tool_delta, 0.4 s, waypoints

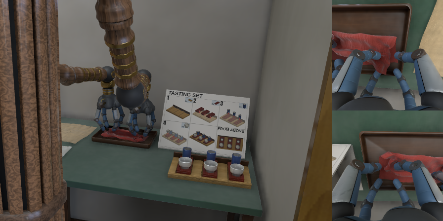R -93 571 1528, 0 100 0, -58 0 81, 56, tips 0 -38 178, 38 0 179, 0 38 179, -37 0 179. L -262 576 1589, 7 100 -2, -81 4 -58, 60, tips 0 40 179, 39 0 179, 0 -40 179, -40 0 179. Base. Camera 617, 2 28 96, 100 -6 0

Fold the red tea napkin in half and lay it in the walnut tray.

R496502484498499501501t500500500i500499500m500500500r500500500 L484487491507493500501t500500500i500500500m500500500r500500500 B500500500
